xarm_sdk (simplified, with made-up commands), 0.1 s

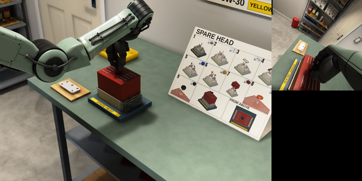R 729 166 186, 0 0 -100, 9 100 0, 28, tips 22 32 148, 31 78 149, 7 79 150, -14 52 68. Base. Camera 111 -810 785, 49 69 -53, 81 -58 0
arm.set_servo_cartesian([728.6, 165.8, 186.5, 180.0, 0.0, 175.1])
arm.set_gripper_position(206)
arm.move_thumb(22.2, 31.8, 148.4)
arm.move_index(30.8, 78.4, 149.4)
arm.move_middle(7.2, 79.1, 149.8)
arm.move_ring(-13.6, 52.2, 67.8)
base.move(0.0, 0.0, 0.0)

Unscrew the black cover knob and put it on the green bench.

arm.set_servo_cartesian([730.1, 165.7, 187.3, 180.0, 0.0, 162.6])
arm.set_gripper_position(203)
arm.move_thumb(21.1, 31.9, 148.2)
arm.move_index(30.3, 78.6, 149.2)
arm.move_middle(7.4, 79.8, 149.6)
arm.move_ring(-13.6, 52.3, 67.8)
base.move(0.1, 0.0, 0.0)
